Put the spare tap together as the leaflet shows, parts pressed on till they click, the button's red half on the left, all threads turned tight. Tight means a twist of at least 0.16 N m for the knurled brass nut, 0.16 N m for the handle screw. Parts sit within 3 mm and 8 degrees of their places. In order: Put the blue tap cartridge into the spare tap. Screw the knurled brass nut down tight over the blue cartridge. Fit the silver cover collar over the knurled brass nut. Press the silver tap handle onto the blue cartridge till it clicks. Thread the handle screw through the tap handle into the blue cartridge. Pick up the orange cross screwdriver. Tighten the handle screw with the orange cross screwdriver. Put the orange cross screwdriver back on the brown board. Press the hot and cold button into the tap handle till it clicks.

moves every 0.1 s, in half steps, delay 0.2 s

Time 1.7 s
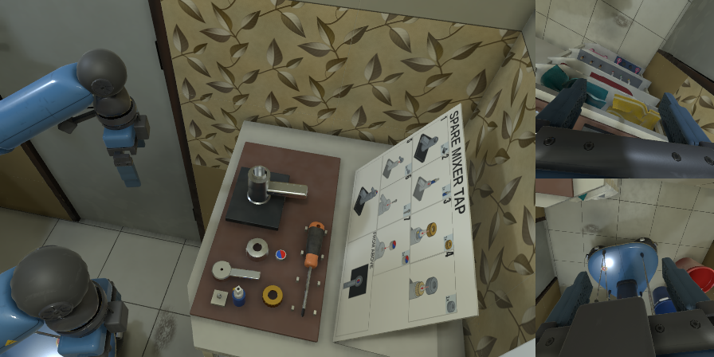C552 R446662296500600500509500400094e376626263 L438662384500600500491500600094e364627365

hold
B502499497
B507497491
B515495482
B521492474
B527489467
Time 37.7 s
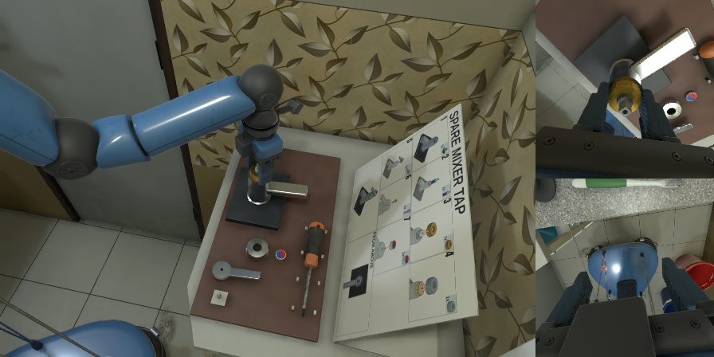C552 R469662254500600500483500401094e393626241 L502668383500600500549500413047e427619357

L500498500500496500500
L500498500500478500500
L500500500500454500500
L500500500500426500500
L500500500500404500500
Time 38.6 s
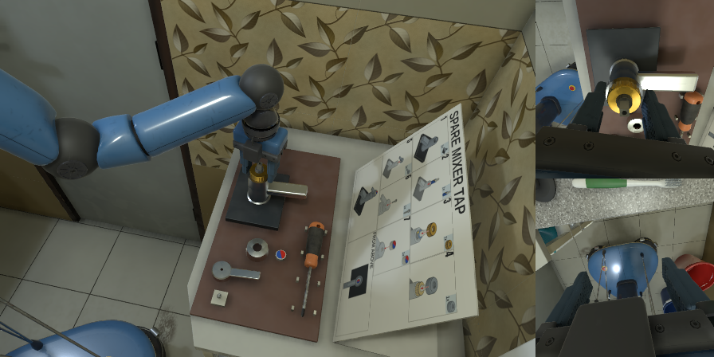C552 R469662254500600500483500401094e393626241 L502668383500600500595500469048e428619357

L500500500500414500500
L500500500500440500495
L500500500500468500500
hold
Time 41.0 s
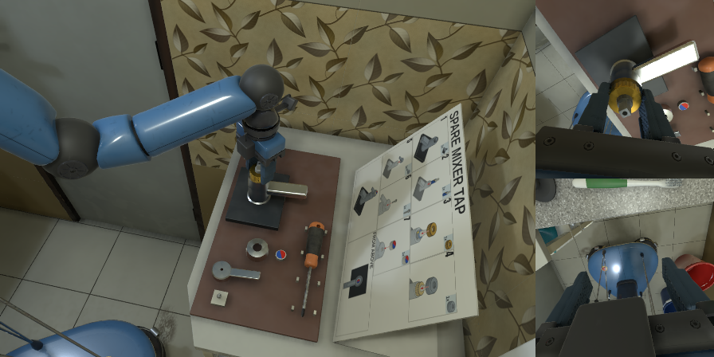C552 R469662255500600500483500401094e393626241 L502668384500600500563500422040e428619357

L500498500500522500500
L500498500500520500500
L500500500500514500500
hold
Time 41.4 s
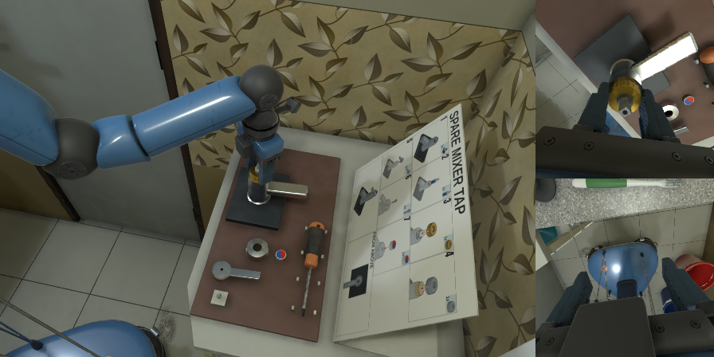C552 R469662254500600500483500401094e393626241 L502668383500600500554500416040e428619357

hold
L501500498500502500516
hold
hold
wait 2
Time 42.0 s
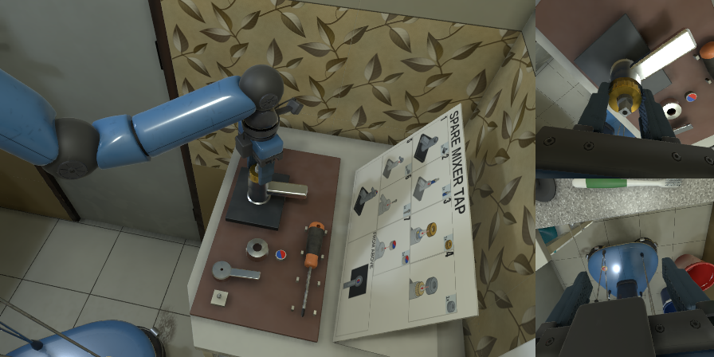C552 R469662255500600500483500401094e393626241 L502668383500600500549500413040e428619357

hold
L497494501
L497474501
L499454497500494500506
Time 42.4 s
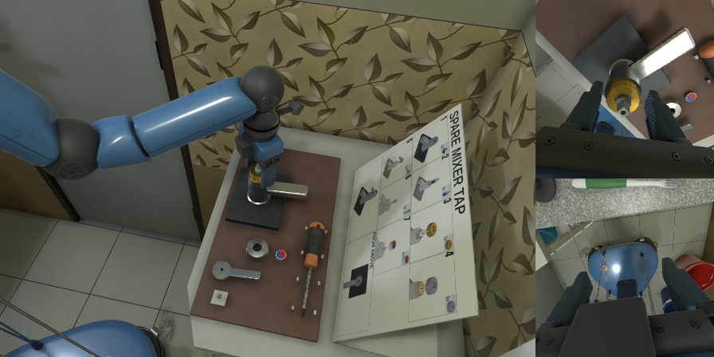C552 R469662254500600500483500401094e393626241 L502668383500600500549500413056e428619357

L500448481500472500500
L500456462500448500500
L499484445500426500500
L498516434500408500500
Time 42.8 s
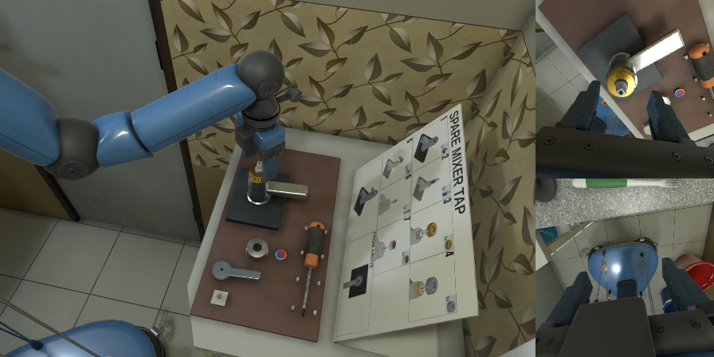C552 R469662255500600500483500401094e393626241 L502659381500600500561500421062e428619356

L499538430500400500500
L497550430500400500500
L498560432498402499500
L498566434498406499500
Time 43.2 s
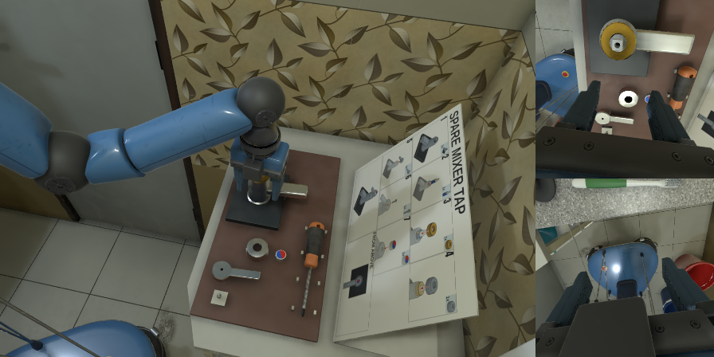C552 R469662254500600500483500401094e393626241 L502663366500600501597500478062e426620351

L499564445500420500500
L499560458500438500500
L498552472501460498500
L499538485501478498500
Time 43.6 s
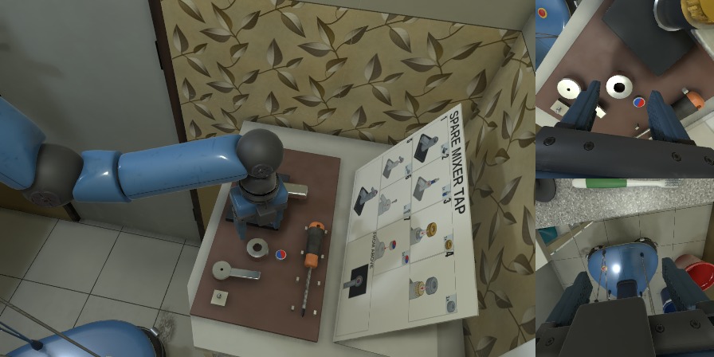C552 R469662254500600500483500401094e393626241 L502677353499600500591500541062e423622346

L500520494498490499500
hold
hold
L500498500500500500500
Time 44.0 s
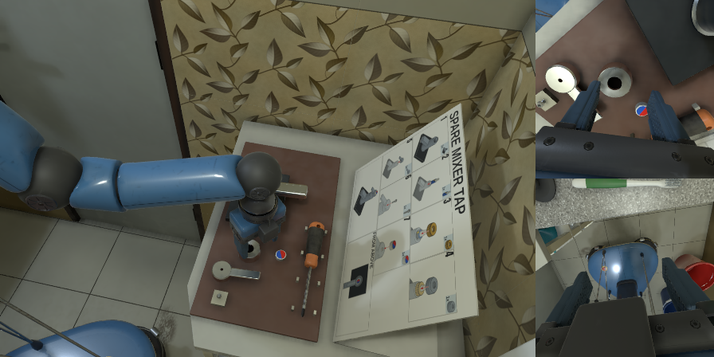C552 R469662254500600500483500401094e393626241 L502684350500600500584500555062e422623345

L500500500500498500500
L498498499500486500500
L496496499500470500500
L492494498500450500500
L490492499500434500500
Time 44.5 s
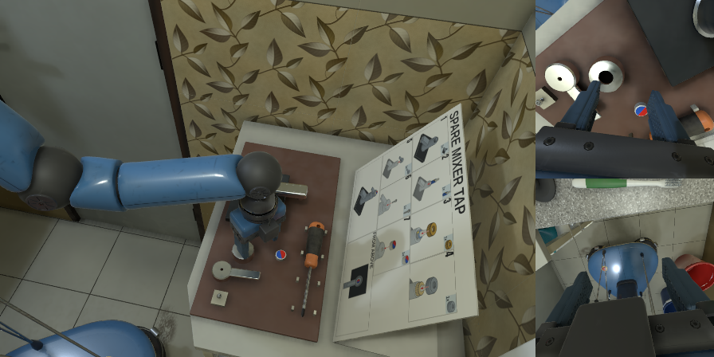C552 R469662254500600500483500401094e393626241 L502684350500600500582500557062e422623345

L488492498500418500500
L486492498500406500500
L486492498500400500500
L486494498500398500500
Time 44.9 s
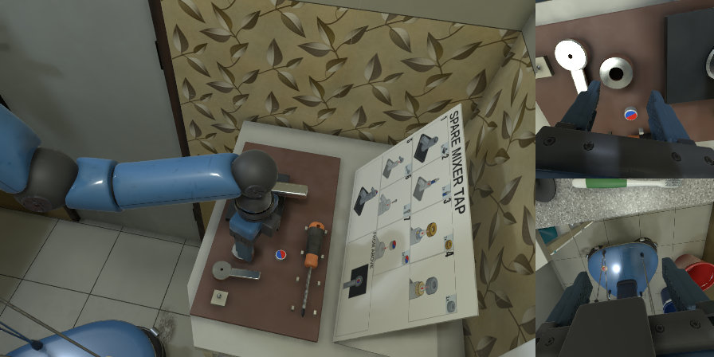C552 R469662254500600500483500401094e393626241 L500683349500600500544500590062e420623345

L486496498500400500500
L486498498500404500500
L488502498500414500500
L490506499500428500500
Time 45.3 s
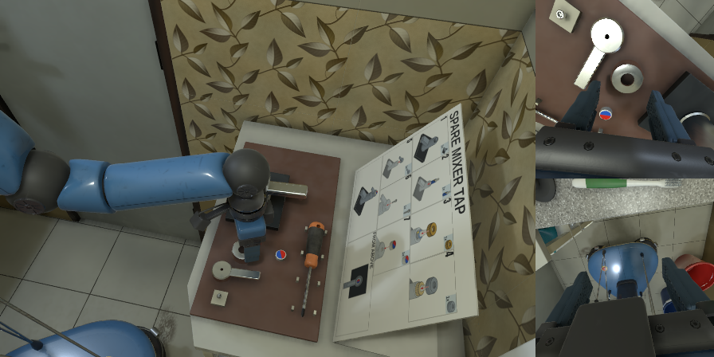C552 R469662254500600500483500401094e393626241 L497681349500600500470500595062e417624345

L494512500500448500500
L496514501500468500500
L497510501500484500500
hold
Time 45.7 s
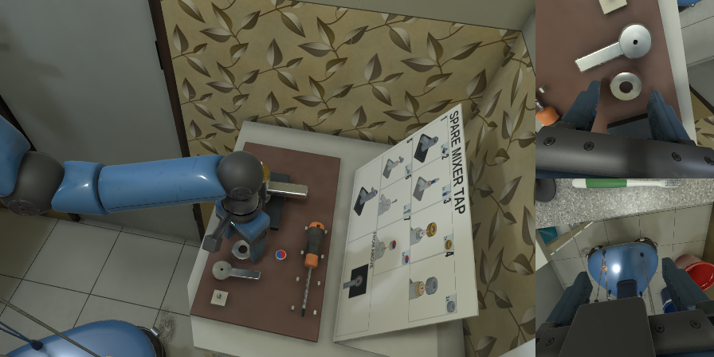C552 R469662254500600500483500401094e393626241 L495683349500600500425500566062e415625344

hold
hold
L500518500
L500536500
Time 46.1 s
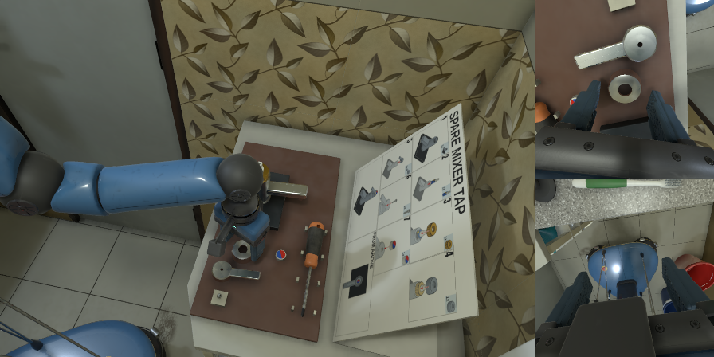C552 R469662254500600500483500401094e393626241 L494684349500600500420500560062e414625344

L500536500
L500526500500500500492
L500514500
hold
